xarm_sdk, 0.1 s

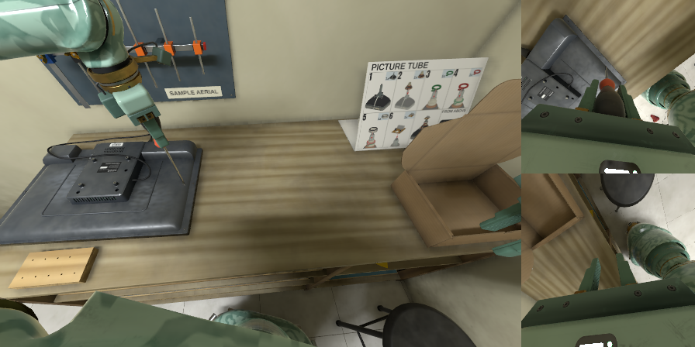R 355 -328 968, -1 1 -100, -100 0 1, 30. L 452 298 977, 2 -6 -100, -65 -76 3, 35. Base. Head 11 53. Camera 185 15 1261, 59 12 -80, 20 -98 0
right.set_servo_cartesian([355.2, -328.0, 967.6, 179.7, 0.4, -89.9])
right.set_gripper_position(231)
left.set_servo_cartesian([452.1, 297.9, 976.9, 178.2, -3.4, -40.7])
left.set_gripper_position(267)
base.move(0.0, 0.0, 0.0)
head.move(11.5, 52.8)

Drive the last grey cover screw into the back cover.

right.set_servo_cartesian([354.8, -328.0, 967.8, 179.7, 0.4, -89.9])
left.set_servo_cartesian([496.4, 310.7, 974.4, 178.5, -3.8, -10.7])
left.set_gripper_position(0)
base.move(-0.1, 0.0, 0.0)
